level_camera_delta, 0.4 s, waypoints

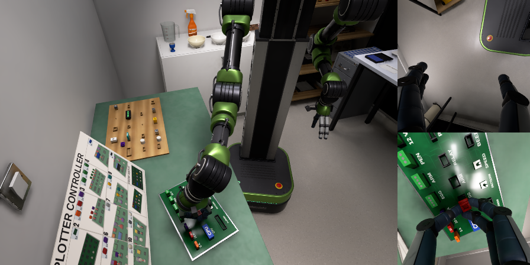R -33 696 344, 10 99 9, 97 -11 20, 2, tips 0 -10 143, 12 15 147, -12 2 143. L 569 803 833, -5 93 -36, 13 37 92, 126, tips 0 75 145, 12 -74 147, -12 -74 147. Base. Camera 1594, -3 69 72, 100 4 0

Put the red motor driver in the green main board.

R500506499499500500498t500525486i500464478m500493497 L500500500500500500500 B500500500
